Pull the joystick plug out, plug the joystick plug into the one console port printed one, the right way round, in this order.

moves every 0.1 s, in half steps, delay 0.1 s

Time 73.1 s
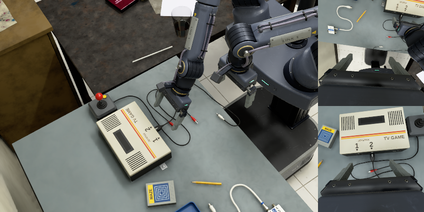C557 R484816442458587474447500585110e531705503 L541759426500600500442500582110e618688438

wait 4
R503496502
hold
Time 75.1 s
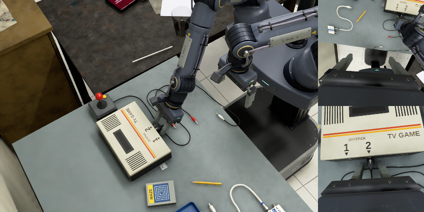C557 R477833439458587474448500585042e527717492 L541759426500600500442500582110e618688438

hold
R502498501500500500460
R502498501500500500460
R502498501499500502460
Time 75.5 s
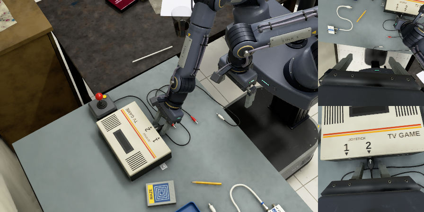C557 R477833439458587474447500585042e527717492 L541759426500600500442500582110e618688438

hold
R502498501500500500460
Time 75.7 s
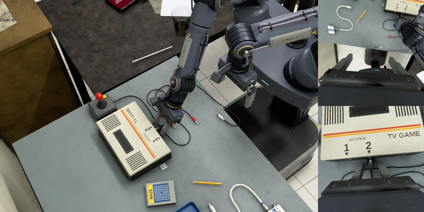C557 R477833439457586474447500585032e528717491 L541759426500600500442500582110e618688438

hold
hold
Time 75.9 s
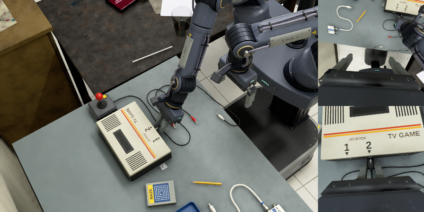C557 R477833439457587474447500585019e528717492 L541759426500600500442500582110e618688438

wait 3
R503498505
R509498507
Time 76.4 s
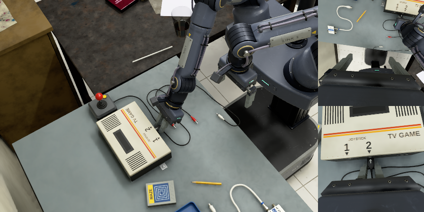C557 R477833439458587474447500585019e528717492 L541759426500600500442500582110e618688438

R516498512
R523498516
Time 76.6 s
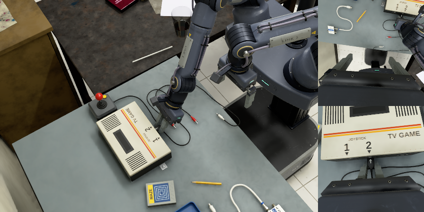C557 R477833439457586473447500585019e528717491 L541759426500600500442500582110e618688438

R526498518
R525498514
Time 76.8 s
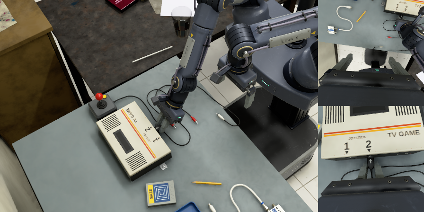C557 R480833440457586473447500585019e532716490 L541759426500600500442500582110e618687438

R520500500
R523502487
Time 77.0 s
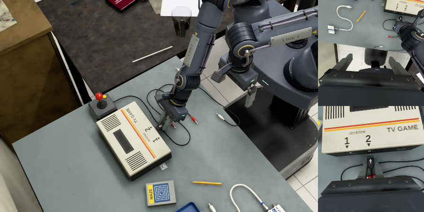C557 R482832441457586474447500585019e533715490 L541759427500600500442500582110e618687438

R525500474
R527498463
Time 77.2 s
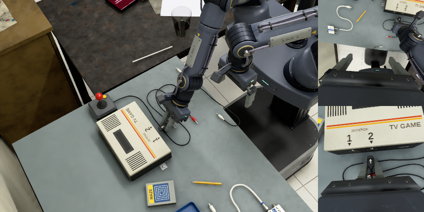C557 R484833440457587474447500585019e535716489 L541759426500600500442500582110e618688438

R522498462
R514498465
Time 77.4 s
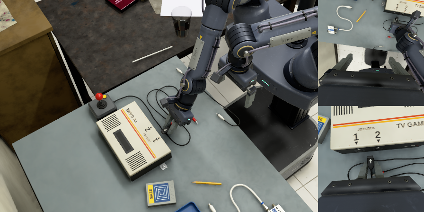C557 R487833435457587474447500585019e536717487 L541759426500600500442500582110e618688438

R504498475
R496498482
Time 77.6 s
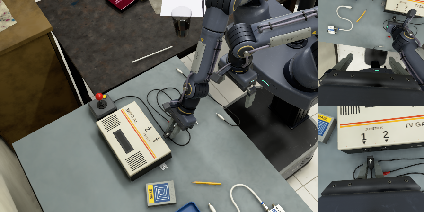C557 R488832431457587474448500585019e535718487 L541759426500600500442500582110e618688438

R492500491
R494500498
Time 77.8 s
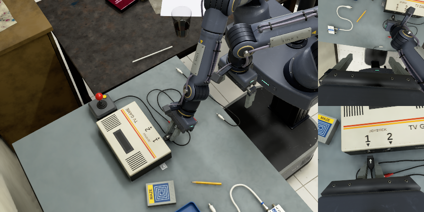C557 R488832429457587474448500585019e534719487 L541759426500600500442500582110e618688438

R497498498
hold
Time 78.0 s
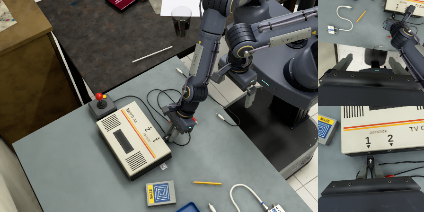C557 R487833429458587474448500585019e533719487 L541759426500600500442500582110e618688438

hold
hold
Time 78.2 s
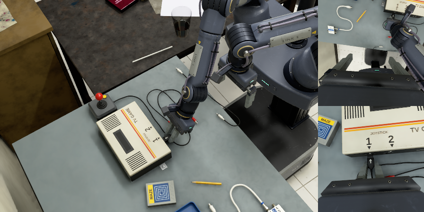C557 R487833429457587474447500585019e533719487 L541759426500600500442500582110e618688438

R499498502
R496498499
R494498498
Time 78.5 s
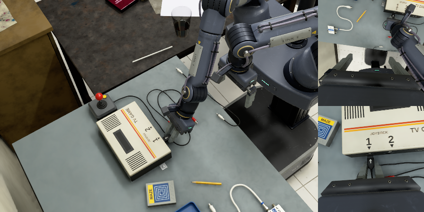C557 R486832428457587474448500585019e532720487 L541759426500600500442500582110e618688438

R494498498
R492498497
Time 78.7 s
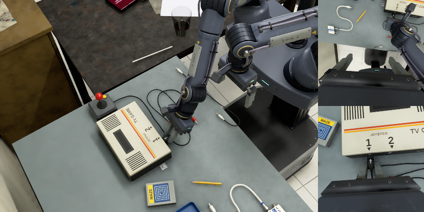C557 R486833428458587474447500585019e532720487 L541759426500600500442500582110e618688438

R491498495
R491498495
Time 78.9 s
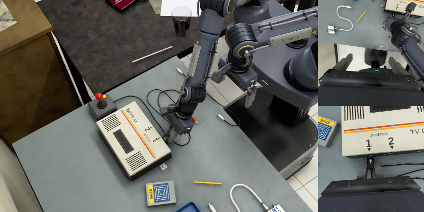C557 R486832428458587474448500585019e531720487 L541759427500600500442500582110e618688438

R491498495
hold
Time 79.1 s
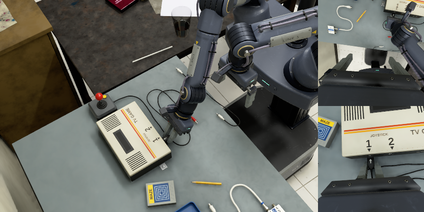C557 R485832428458587474448500585019e531720488 L541759426500600500442500582110e618688438

hold
R489498494
R485498493
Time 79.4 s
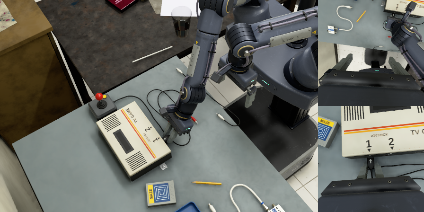C557 R485832428458587474448500585019e530720488 L541759426500600500442500582110e617688438

R483500492
R482500491
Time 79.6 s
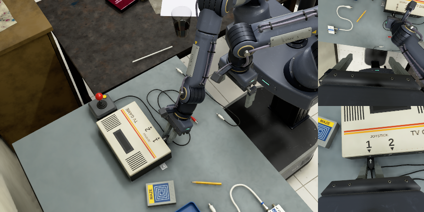C557 R484833427458587474447500585019e529721488 L541759426500600500442500582110e617688438

hold
hold
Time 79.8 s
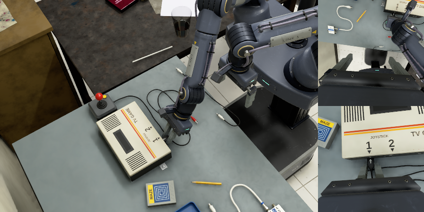C557 R484833427458587474447500585019e529721488 L541759427500600500442500582110e617688438

R491498495
R496498499
R500498503
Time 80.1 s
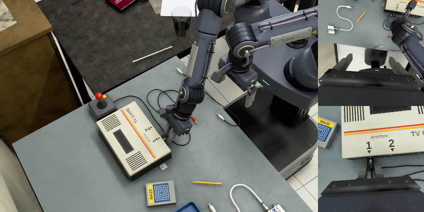C557 R484833427458587474447500585019e529721488 L541759426500600500442500582110e617688438

R502498504e503498500
R505498504e499500502
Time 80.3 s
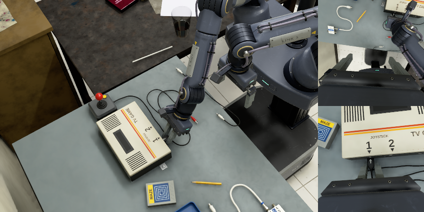C557 R484833427458587474447500585019e530721487 L541759426500600500442500582110e617688438

Re499500502
hold
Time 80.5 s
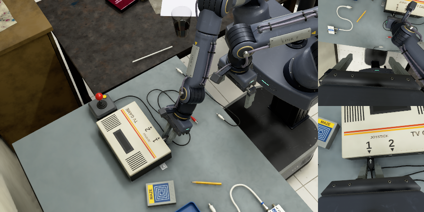C557 R484833427457587474447500585019e530720488 L541759426500600500442500582110e618688438

hold
R502498504500500500536
hold
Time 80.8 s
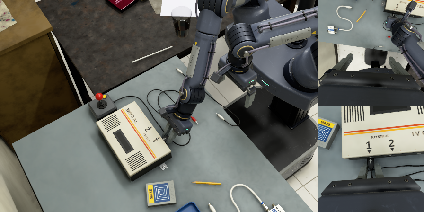C557 R484833427457587474447500585019e530720488 L541759426500600500442500582110e618688438

R500498503
hold
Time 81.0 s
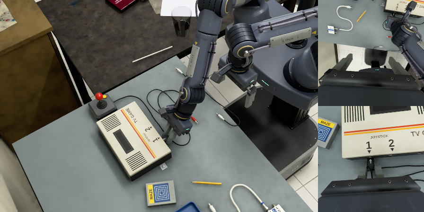C557 R485833428457587474447500585033e530720488 L541759427500600500442500582110e618688438

hold
R502498501500500500531
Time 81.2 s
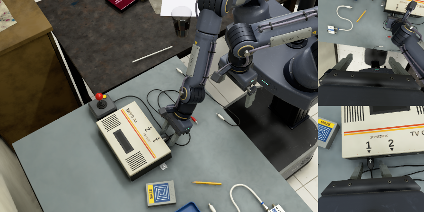C557 R484832428457587474447500585054e530720488 L541759427500600500442500582110e618688438

R503490502
R505480507
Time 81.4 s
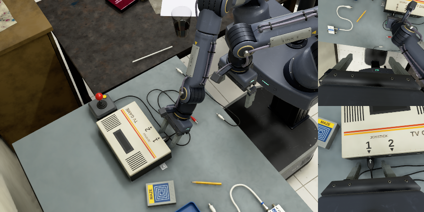C557 R485832428457587474447500585076e530720488 L541759426500600500442500582110e618688438

R513458515
R519438528
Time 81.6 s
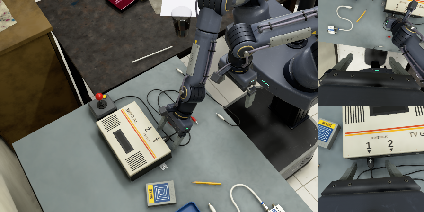C557 R485831428457587474447500585085e530719489 L541759426500600500442500582110e618688438

R524430541
R522438550
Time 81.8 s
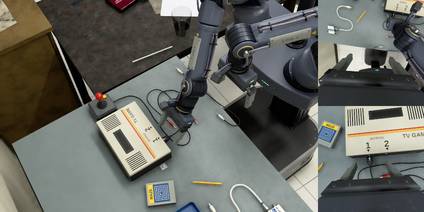C557 R487824430457586474447500585085e532713493 L541759426500600500442500582110e618688438

R518448552
R516460551
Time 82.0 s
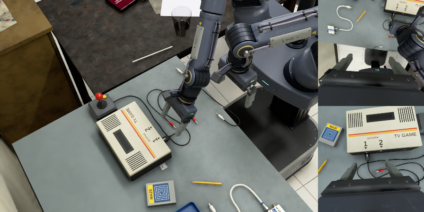C557 R489817436457586473447500585085e534707498 L541759426500600500442500582110e618688438

R511472544
R508482532
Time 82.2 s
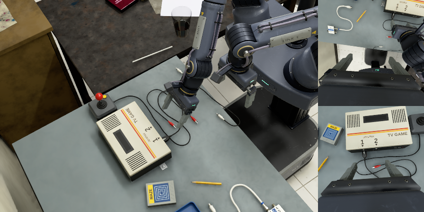C557 R491812442457586473447500585085e536701505 L541759426500600500442500582110e618688438

R504490518
hold
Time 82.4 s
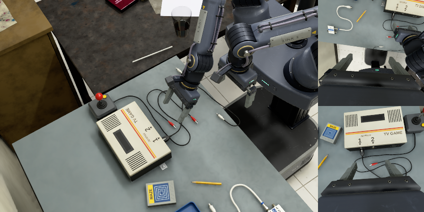C557 R492811445457587473447500585085e537700507 L541759426500600500442500582110e618688438

hold
hold
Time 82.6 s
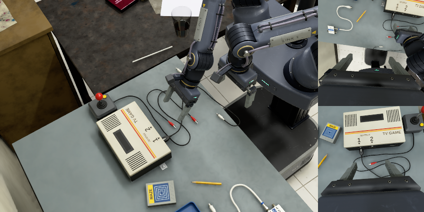C557 R492811445457587474447500585085e537700507 L541759426500600500442500582110e618688438

hold
hold
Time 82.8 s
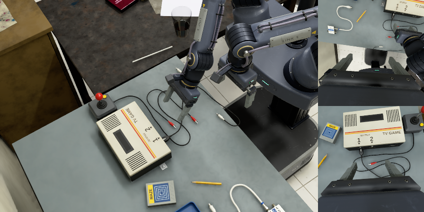C557 R492811445457587474447500585085e537700507 L541759426500600500442500582110e618688438

hold
hold
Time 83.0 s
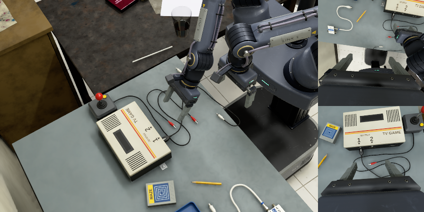C557 R492811445457587474447500585085e537700507 L541759426500600500442500582110e618688438

hold
hold
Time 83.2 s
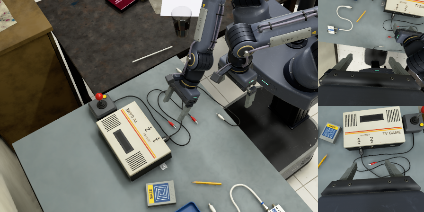C557 R492811445457587474447500585085e537700507 L541759426500600500442500582110e618688438

done
